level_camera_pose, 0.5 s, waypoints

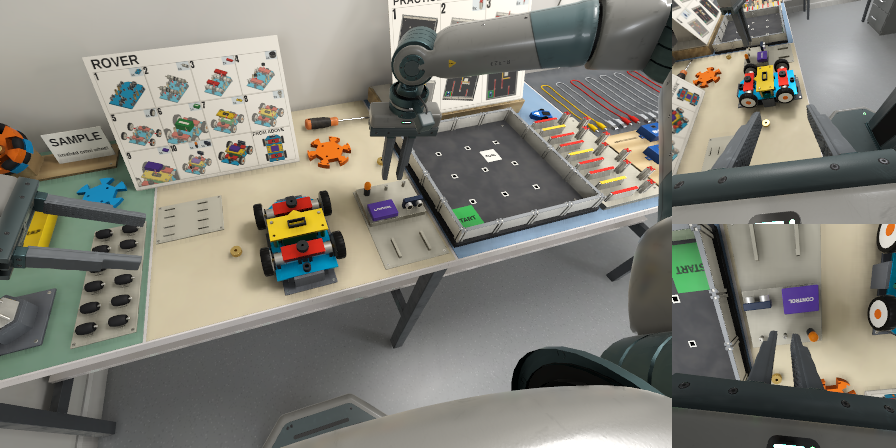R 129 505 523, -1 100 0, -100 -1 -2, 22. L -304 393 263, 79 57 22, 27 0 -96, 70. Base. Camera 588, 0 80 60, 100 0 0
R532626381499600500400499498022 L424598316579557522527500404070 B500500500

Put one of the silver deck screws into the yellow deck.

R542628387499600500404499473022
